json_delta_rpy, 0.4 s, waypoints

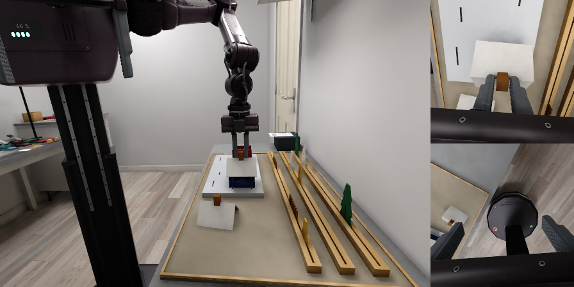R 438 69 378, 0 0 -100, 0 -100 0, 110. L 210 444 136, 0 0 -100, 56 83 0, 21. Base. Camera 739 104 349, -87 41 -27, 45 89 -7

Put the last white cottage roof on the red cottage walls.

{"right": {"position": {"x": 0.1, "y": 0.0, "z": 0.1}, "rotation": {"roll": 0.1, "pitch": -0.1, "yaw": 0.0}}, "left": {"position": {"x": 0.5, "y": -0.1, "z": 18.2}, "rotation": {"roll": 0.4, "pitch": -0.2, "yaw": 0.0}, "grip": 0.37}}
